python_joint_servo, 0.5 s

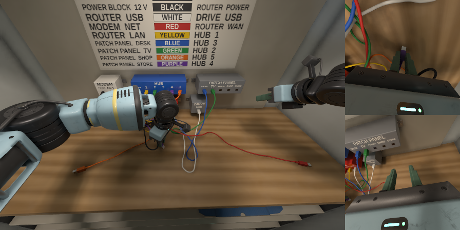R joints 148 70 -118 116 65 -52 52, 586 -350 223, 77 8 -64, 9 -100 -1, 34. L joints 112 14 -94 88 82 -92 -44, 518 49 44, 7 14 -99, -89 46 0, 14. Torso joints 426. Base. Head 0 40. Camera 189 0 474, 76 0 -64, 0 -100 0
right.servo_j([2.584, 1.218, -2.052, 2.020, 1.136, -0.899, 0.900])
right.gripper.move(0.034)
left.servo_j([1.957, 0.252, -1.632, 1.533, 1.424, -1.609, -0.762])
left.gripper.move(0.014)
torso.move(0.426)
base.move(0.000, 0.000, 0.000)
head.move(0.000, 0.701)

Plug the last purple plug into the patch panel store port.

right.servo_j([2.584, 1.219, -2.052, 2.021, 1.137, -0.899, 0.899])
left.servo_j([1.960, 0.235, -1.609, 1.521, 1.448, -1.617, -0.751])
left.gripper.move(0.000)
